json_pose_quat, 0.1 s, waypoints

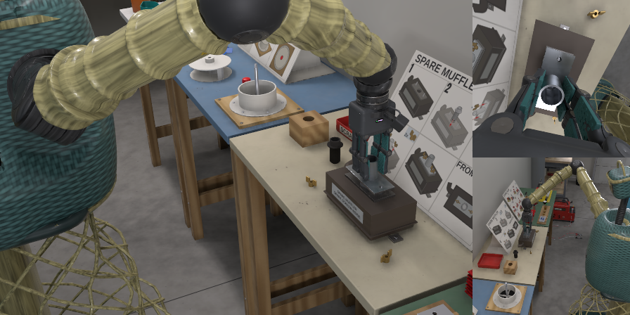R 668 -378 128, 1 0 -100, -100 -1 -1, 31. Base. Camera 44 -1319 812, 28 82 -50, 93 -37 -7
{"arm": {"position": [0.668, -0.378, 0.128], "rotation": [0.003, -0.709, 0.705, -0.003], "gripper": 0.031}, "base": [0.000, 0.000, 0.000]}

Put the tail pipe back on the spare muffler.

{"arm": {"position": [0.669, -0.376, 0.129], "rotation": [0.003, -0.708, 0.706, -0.001], "gripper": 0.000}, "base": [-0.001, 0.000, -0.001]}
